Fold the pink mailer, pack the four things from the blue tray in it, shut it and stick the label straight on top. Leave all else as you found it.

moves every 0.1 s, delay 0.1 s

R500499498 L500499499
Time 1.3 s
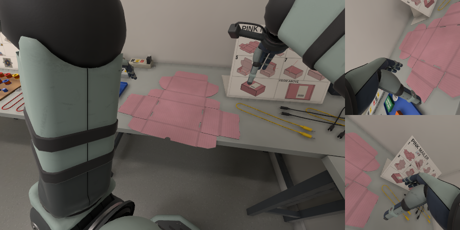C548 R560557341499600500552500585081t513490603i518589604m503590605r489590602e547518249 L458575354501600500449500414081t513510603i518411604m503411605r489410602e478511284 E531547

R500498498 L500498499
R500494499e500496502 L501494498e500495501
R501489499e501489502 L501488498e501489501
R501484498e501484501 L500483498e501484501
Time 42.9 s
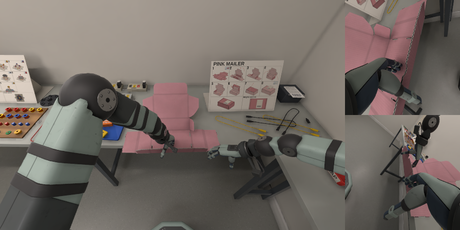C548 R552650317486599492412491546081t513489603i518589604m503590605r490590602e619567266 L493657336485596475453471417081t513511603i518410604m504415604r489410602e462545299 E500547

Li500502501m499491502
Lm499490501
L494513494494501503500i500501500m499488501
L495513494t500501500m499488501
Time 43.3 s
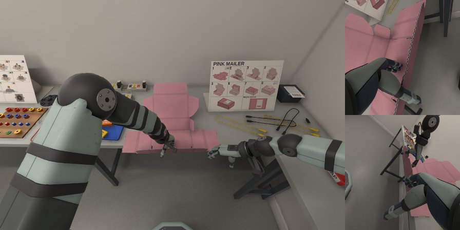C548 R552650317486599492412491546081t513489603i518589604m503590605r490590602e618567266 L493657336485596475453471417081t513510603i518411604m504415605r489410602e462545299 E500547

R498500501 Li500499500m498487501
R498500501 Lm498486500
Lm498485500
Lt500499500m498485499
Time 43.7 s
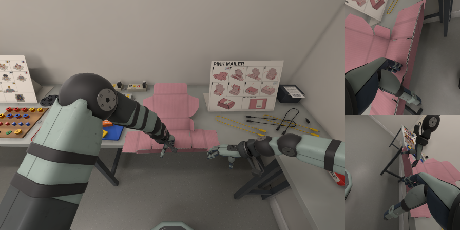C547 R552650317486599492412491546081t513489603i518589604m503590605r490590602e618567267 L493657336485596476453471417081t513512603i518412604m504415606r489410602e462545299 E500547

Lm498484499
R496503502 L495514494494499502500t500499500
R487512504 L497514494494493502500m498483498
R482518509 L500514494493488502500m498483497
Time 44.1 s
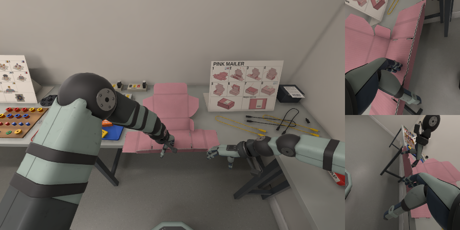C547 R551651318486599492412491546081t513489603i518589604m503590605r490590602e618567268 L493657336486596476454472416081t513510603i518411604m504414606r489410602e462545300 E500547

R486514518 L501514494493487502500m497483497
R491507526 L501514494493488502500m497482497
R493500531 L499514494
R493496533 Lm498482497
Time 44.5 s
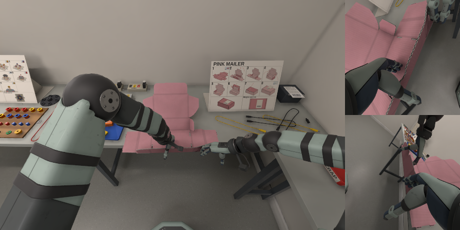C547 R546656326486599492412491546081t513489603i518589604m503590605r490589603e612568278 L496657336491596473470471409081t513510603i518411604m503413606r489410602e464545299 E500547

R490495533r499501499 L496514495494500502500m498481496
R485496530
R478499522 Lm498481496
R472501512e486505514 Lm498481496
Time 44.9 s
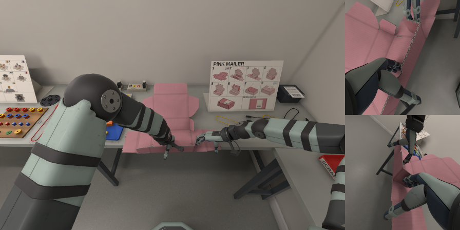C547 R541654339486599492412491546081t513489603i518588605m504589605r489590602e604567287 L495657335491596473470472409081t513510603i518411604m503412605r489410602e465545299 E500547

R472503498i500502499
R475504488i500503499 Lm498480496
R481504483i500503499 Lm498480496
R488503485
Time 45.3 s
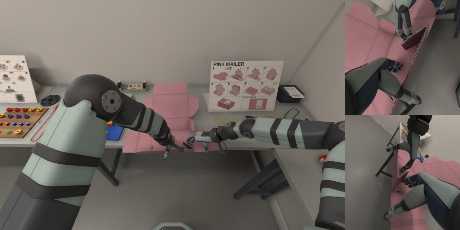C547 R530655337486599492412491546081t513489603i517587605m503589605r489590602e599569292 L496657335491596473470472409081t513510603i518411604m503412605r489410602e465545299 E500547

R494502492i501503499
R498501498
hold
R502500504 Lm498480495
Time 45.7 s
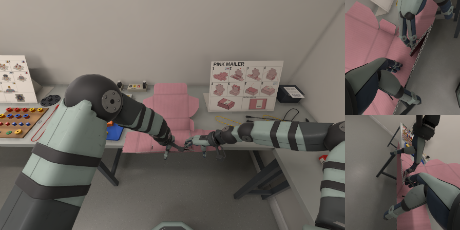C547 R528656333486599492412491546081t513489603i517591604m503589605r489590602e600569291 L496657335491596473471472409081t513510603i518411604m503412605r489410602e465545299 E500547

R510498515i501500500
R519496523i501499500 Lm498479495
R526497519
R530499510499501501500i500499500 Lm498480496
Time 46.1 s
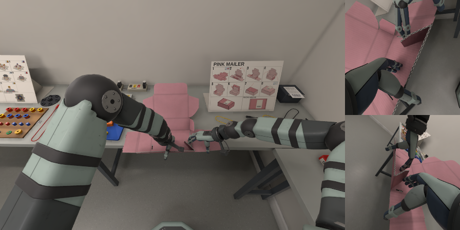C547 R534654340486599492412491546081t513489603i518590604m503589605r489590602e600569291 L496657335491596473471471409081t513510603i518411604m503412604r489410602e465545299 E500547

R526499501499505507500
R520498496500508511500 Lm498481496
R515499495500509514500
R511498496500510515500
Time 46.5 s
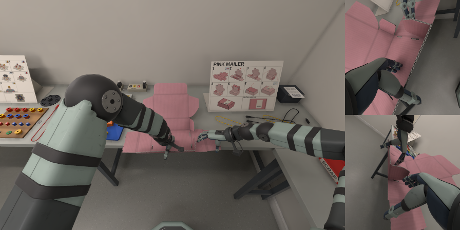C547 R544653339474596493417481553081t513489603i518590604m503589605r489590602e607571284 L495657335491596473471471409081t513510603i518411604m503411604r489410602e465545299 E500547

R509498497499511515500 Lm499481497
R508498497500510515500
R509499497500510515500
R509499497500511516500 Lm498481497
